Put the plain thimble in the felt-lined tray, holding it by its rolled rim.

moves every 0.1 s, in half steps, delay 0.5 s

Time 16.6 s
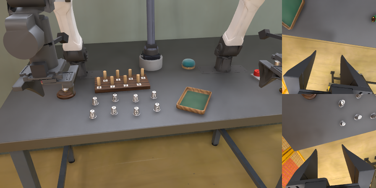C531 R448583378500600503600499509075 L596584392499600502600500509075

hold
R496502514498494500500
R491506538496484498500
R486510566494472496500
R487510586492462496475
R481510595490458496500
R479512601490456496500
R479514603492456496500
R483516605492454496500
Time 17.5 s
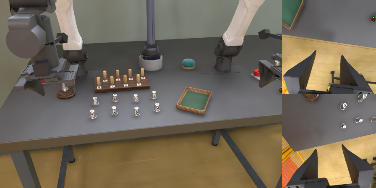C531 R447584382501600502599499514075 L596584392499600502600501509075

R483518605492454496500
R481518605492456494500
R481520603492456494500
R481524597492458496500
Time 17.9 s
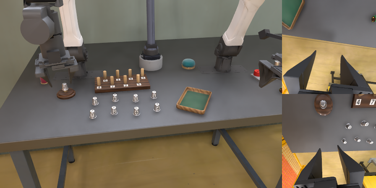C531 R444586398503600496593499538050 L596584392499600502600501509075

R485530577494468498500
R488536548498482498500
R493530526
R496520512
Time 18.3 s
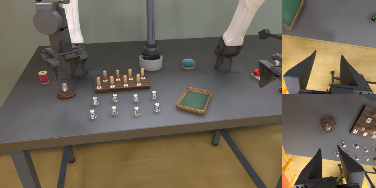C531 R441588415507599492579499561050 L596584392499600502600501509075

hold
hold
R500504498
R494518488500498498500
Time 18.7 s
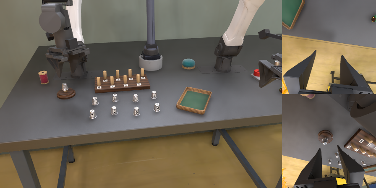C531 R438593427510599490568501573050 L596584392499600502600501509075

R489534478502498498488
R489546478
R493550482504500496500
R498542490
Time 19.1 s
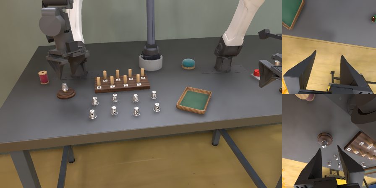C531 R438595428510599491568500573050 L596584392499600502600501509075

R500532494
R500520498
hold
hold
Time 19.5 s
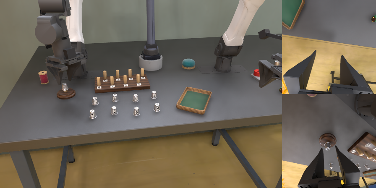C531 R437600424510599491567499574038 L596584392499600502600501509075

hold
R502502500500498498493
R502502500500498498482
hold
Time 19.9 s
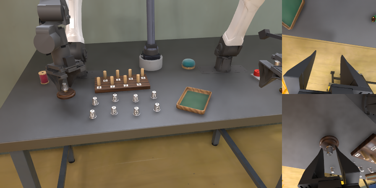C531 R436605423512599492568498574038 L596584392499600502600501509075

hold
hold
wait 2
R500498500
R500484498
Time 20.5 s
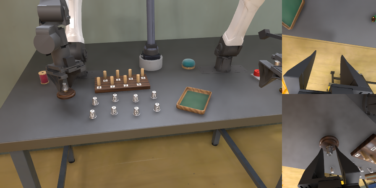C531 R436605423512599492567498574038 L596584392499600502600501509075

R500466498
R500448496500500500500
R500440496
R500444498
R500454500
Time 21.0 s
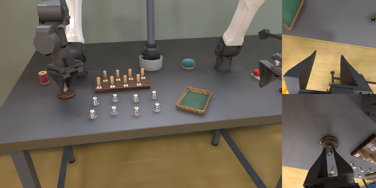C531 R436605423512599492567498574022 L596584392499600502600501509075

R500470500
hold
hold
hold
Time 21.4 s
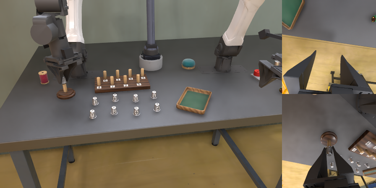C531 R436597423512599493567497574022 L596584392499600502600501509075

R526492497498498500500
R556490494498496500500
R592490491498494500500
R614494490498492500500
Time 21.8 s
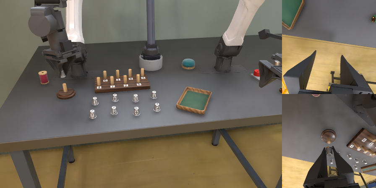C531 R436593423512599493567497574022 L596584392499600502600501509075

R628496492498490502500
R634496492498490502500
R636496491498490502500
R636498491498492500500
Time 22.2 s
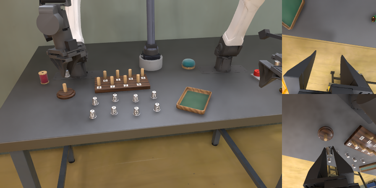C531 R442592423512599493566498575022 L596584392499600502600501509075

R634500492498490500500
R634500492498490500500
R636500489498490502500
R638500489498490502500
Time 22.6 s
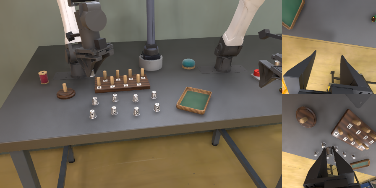C531 R463591421512599493561499579022 L596584392499600502600501509075

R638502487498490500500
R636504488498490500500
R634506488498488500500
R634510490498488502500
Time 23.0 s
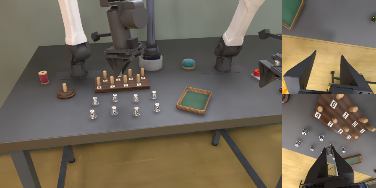C531 R485590419512599492556500583022 L596584392499600502600501509075

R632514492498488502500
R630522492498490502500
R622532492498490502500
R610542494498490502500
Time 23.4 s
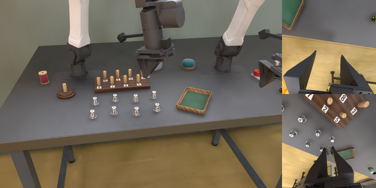C531 R509590417512599492551501586022 L596584392499600502600501509075

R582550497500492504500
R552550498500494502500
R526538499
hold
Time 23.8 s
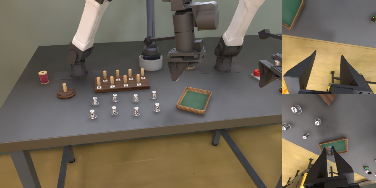C531 R531592415513599491545502589022 L596584392499600502600501509075

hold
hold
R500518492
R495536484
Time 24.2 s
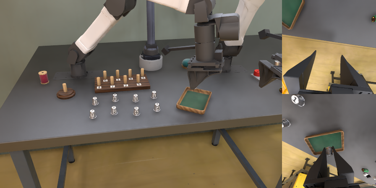C531 R544600414512599492541503591022 L596584392499600502600501509075

R494546488500498498500
R492542490500500498500
R496528492
R500516496
R500512496
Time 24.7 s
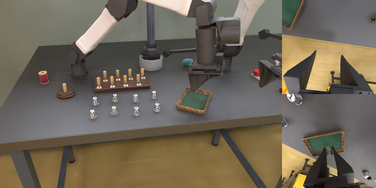C531 R545602414512599492541503591022 L596584392499600502600501509075

hold
hold
R500512496500500500509
hold
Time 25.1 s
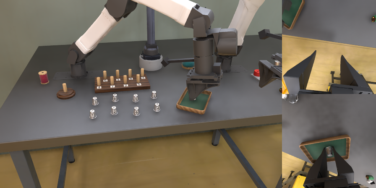C531 R544609413512599492541502591022 L596584392499600502600501509075

hold
hold
R498496498
R492468500
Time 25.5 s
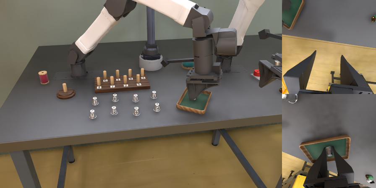C531 R544609413513599492541502591022 L596584392499600502600501509075

R480436509
R464406515
R451394520498500496519
R439404528
R441432526
R457464517
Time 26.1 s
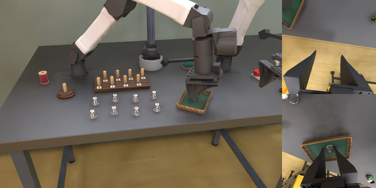C531 R543608413512599492541502591031 L596584392499600502600501509075

hold
hold
hold
hold
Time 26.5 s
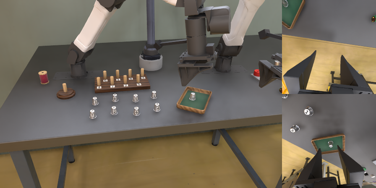C531 R536593416514599491541502591050 L596584392499600502600501509075

hold
hold
hold
hold
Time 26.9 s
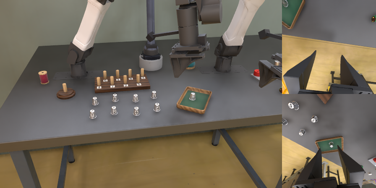C531 R531589418514599492541502591050 L596584392499600502600501509075

hold
hold
hold
hold
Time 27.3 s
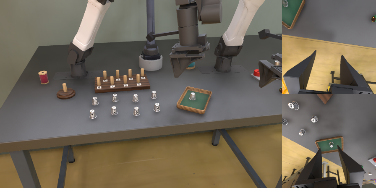C531 R531589418514599492541502591050 L596584392499600502600501509075

hold
hold
hold
hold
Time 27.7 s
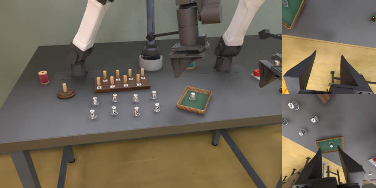C531 R531589418514599492541502591050 L596584392499600502600501509075

done
